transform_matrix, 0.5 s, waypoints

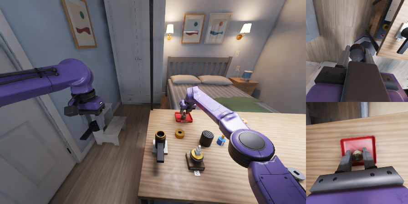R 769 -187 64, 42 4 -91, 8 -100 0, 34. L 444 259 210, 0 0 -100, 0 -100 0, 41. Base. Camera 141 5 502, 87 5 -50, 6 -100 0
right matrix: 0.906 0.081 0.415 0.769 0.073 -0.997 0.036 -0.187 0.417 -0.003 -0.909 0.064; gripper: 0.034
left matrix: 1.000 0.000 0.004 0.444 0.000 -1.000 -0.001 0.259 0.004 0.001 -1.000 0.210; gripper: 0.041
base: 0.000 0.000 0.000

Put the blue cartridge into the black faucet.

right matrix: 0.903 0.078 0.422 0.759 0.073 -0.997 0.028 -0.188 0.423 0.005 -0.906 0.094
left matrix: 1.000 0.000 0.004 0.443 0.000 -1.000 -0.001 0.260 0.004 0.001 -1.000 0.211; gripper: 0.030
base: 0.000 0.000 -0.001
